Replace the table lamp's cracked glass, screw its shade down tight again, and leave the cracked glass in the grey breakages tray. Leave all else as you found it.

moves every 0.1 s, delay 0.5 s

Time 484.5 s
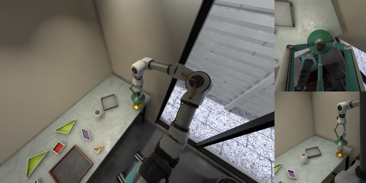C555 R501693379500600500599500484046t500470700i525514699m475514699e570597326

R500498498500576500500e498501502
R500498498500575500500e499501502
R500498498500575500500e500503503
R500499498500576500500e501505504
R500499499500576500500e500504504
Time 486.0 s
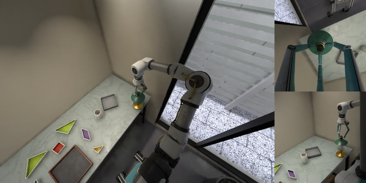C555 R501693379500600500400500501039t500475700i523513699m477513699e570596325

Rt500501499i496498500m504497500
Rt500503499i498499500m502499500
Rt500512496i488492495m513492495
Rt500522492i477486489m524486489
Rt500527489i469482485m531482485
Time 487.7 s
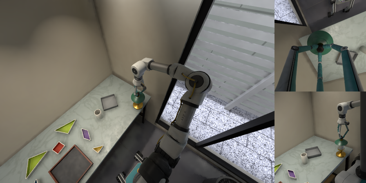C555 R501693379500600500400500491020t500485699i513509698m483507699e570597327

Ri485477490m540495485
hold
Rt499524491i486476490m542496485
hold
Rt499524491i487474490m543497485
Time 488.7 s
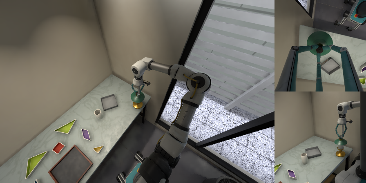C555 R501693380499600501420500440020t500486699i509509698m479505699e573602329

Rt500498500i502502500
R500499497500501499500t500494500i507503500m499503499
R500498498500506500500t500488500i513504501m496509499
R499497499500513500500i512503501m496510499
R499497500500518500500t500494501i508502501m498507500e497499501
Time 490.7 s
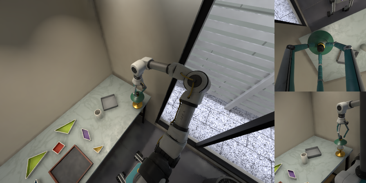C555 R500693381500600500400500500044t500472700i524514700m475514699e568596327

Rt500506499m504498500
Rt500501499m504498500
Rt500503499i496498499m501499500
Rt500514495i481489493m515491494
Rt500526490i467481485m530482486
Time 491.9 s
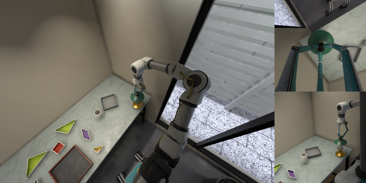C555 R500693381500600499400500508020t500486699i516509699m485508699e567595326

R499501498501498500500
R499504498501495500500
R499505498501488500500t500524491i468482485m529485487
R499505499500482500500t500528489i465479483m533483484
R499505499500477500500t500531487i462477480m537482481
R499504499500474500500t500532486i461475479m540482480
R500504499500470500500i463473479m541484480
R499504499500467500500i465471480m542486480e509518511
R500504500500465500500i467469480m544489480e509519512
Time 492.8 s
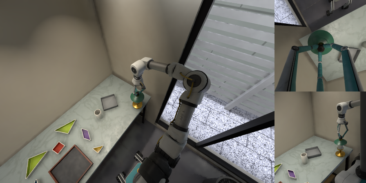C555 R500693382500600500400500500020t500486699i515510699m485507699e567596327

R499504500500465500500i469466480m545491480e508518511
R499504499499474499500i471464480m546494480e505514509
R499503498499484499500i472463480m546496480e503510506
Ri472462479m547496480
hold
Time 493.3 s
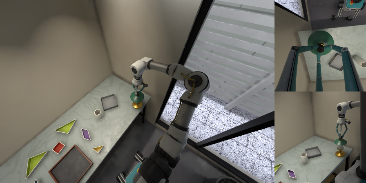C555 R500693382500600500407500463019t500487698i510514698m482501698e570599329

Ri465468479m542490480
Rt500527489i452485480m524478486
Rt500511497i477509496m511471490
Rt500509498i487510501m505477495
R502500497500500500500t500509498i486507499m502481498
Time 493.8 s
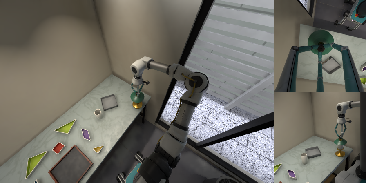C555 R500693382500600500421500439019t500487698i520506699m490510697e572603331

R502501498t500511496i483504496m501484499
Ri482503494m502483497
Rt500494504i500513506m485493508
Rt500480509i516521513m469502515
Rt500481509i515521513
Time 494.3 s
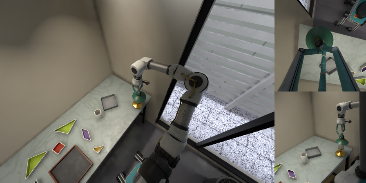C555 R500694381500600500421500439032t500516689i487480685m526500683e573603331

hold
hold
Rm474500511
Rt500485506m475499511
Ri511520509
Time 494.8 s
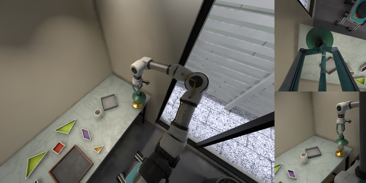C555 R500693382500600500421500439028t500514692i489480689m525501687e573603331

hold
hold
hold
Ri512519509
Rt500486506
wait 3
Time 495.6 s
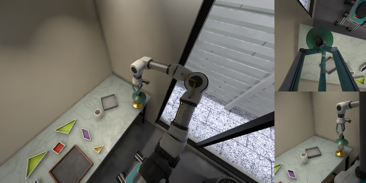C555 R500693382500600500421500439025t500513693i491481691m523502689e573603332

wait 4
Rt500496503i505516506m484494506
hold
Ri504515507
hold
Rt500486505i511519509m478497508
Rt500487504
Rt500495503i504515506m484494506
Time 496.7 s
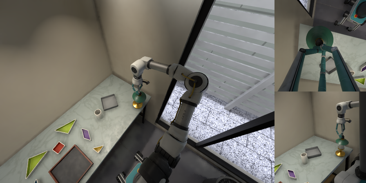C555 R500693382500600500421500439023t500513695i491480691m520504692e573603331

Ri504515506
Rt500496503
Rt500495502m485494505
hold
hold
hold
hold
Rt500494502
hold
hold
Ri505514506
hold
hold
hold
hold
Rm485495505
hold
hold
hold
hold
hold
Rt500494502
hold
hold
hold
Ri505513506
hold
hold
Rt500494503
hold
hold
hold
hold
hold
Rt500494502
hold
hold
hold
Rm485496506
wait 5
Rt500493502
Rm486496505
hold
Ri505513506
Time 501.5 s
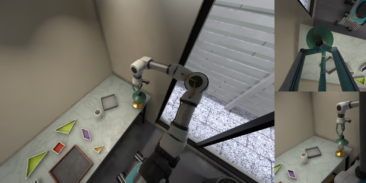C555 R500693382500600500421500439023t500512695i491480692m520504692e573603331

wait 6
Rt500494503
hold
hold
hold
hold
Ri505512506
hold
hold
hold
hold
R503504498t500493503i510506506m489504506
Rt500492503i512506506m488505506
R503503498t500484504i518510508m483508507
R503502498t500488504i513511508m485504507
R503502498t500485503i518516508m484504505
R503501498t500493503i513517508m492500503
R503501497t500488502i519523507m488503502
R503501497t500493502i515521507m494499501
R503501497t500487502i519525506m490501501
R502500497t500491503i515525507m494496501
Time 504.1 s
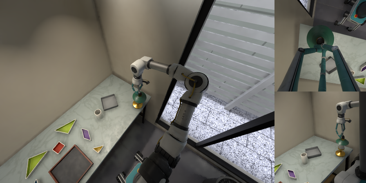C555 R500692382500600500421500439013t500505697i498481694m510510697e573603331

R502501497t500488502i518526505m490498501
Rt500489500i518523501m488500500
Rt500484500i523522499m485505500
Rt500483500i524520497m484507500
Rt500488500i518516497m488506500
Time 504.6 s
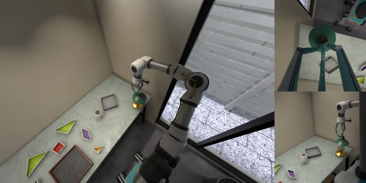C555 R500692382500600500421500439003t500500697i509493697m500512699e573602331

Ri506497500m493503500
Rt500498500i491482502
Ri488479502m500499500
Ri490487501
Ri495495500
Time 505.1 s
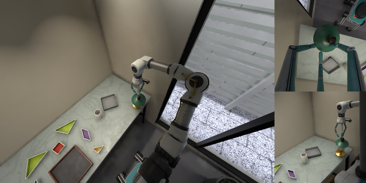C555 R500692381500600499421499439050t500475699i533532699m480514699e573603330

hold
Rt500496501i502502500m497501500
Ri502502500
Rt500497500
hold
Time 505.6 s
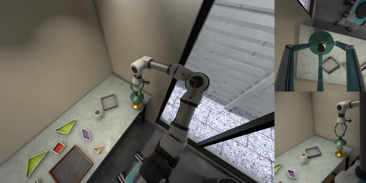C555 R500692381500600500421500439051t500469699i529517700m473516700e573603330

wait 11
R500499498
hold
hold
R499500498t500505500i495497500m504497500
R497501497
R496501497t500505500i495497500m504497500
R495501497t500506500i495497500m506497500
R497500497t500511500i491495500m510495500
Rt500512500i489494500m511494500
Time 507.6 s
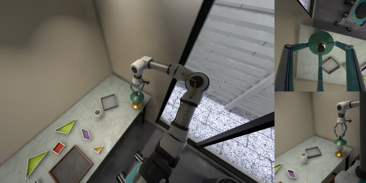C555 R500692381500600500421500439056t500465699i530517700m470517700e573603330

Rt500511500i490494500m510494500
Rt500504499i494496498m506496498
Rt500511495i486492493m515491493
Rt500517493i479488490m522488490
Rt500513495i484491493m517491493
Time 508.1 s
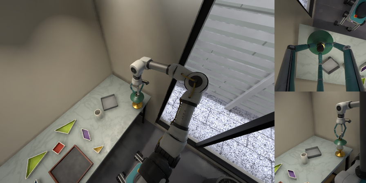C555 R499693381500600500421500439035t500476699i521512700m479512700e572602330

hold
hold
R500500498
R500502498500499500500
R500503498
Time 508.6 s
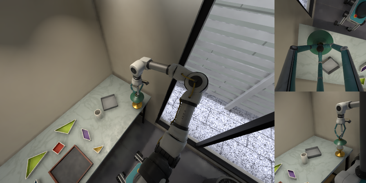C555 R499693380500600500421500439021t500483699i514508699m485508699e572602330

R500504498500497500500t500513496i483490493m517490493
R500504498500492500500t500515495i481489492m520489492
R500503498500486500500t500518494i478487491m522488491
R500503498500481500500t500519494i477487490m524488490
R500503498500479500500i478486490m524489490
R500503498500478500500
R500503498500479500500
R500503498500484499500
